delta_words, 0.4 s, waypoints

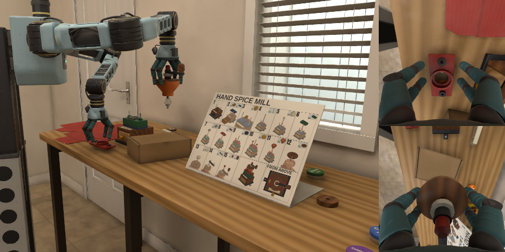R -82 104 1289, 0 100 0, 74 0 67, 76, tips 19 -45 131, 19 47 131, -19 47 131, -19 -45 131. L -391 359 1417, 0 100 0, 69 0 72, 63, tips 19 40 131, 19 -39 131, -19 -40 131, -19 40 131. Base. Camera 406, 0 21 98, 100 -1 0

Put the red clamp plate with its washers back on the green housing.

R up 1 tipaway 0 close 15t499528497i506457491m506458491r505540491 L right 18 down 2 near 18 tipaway 0 open 1t500500500i500500500m500500500r500501500 B500500500
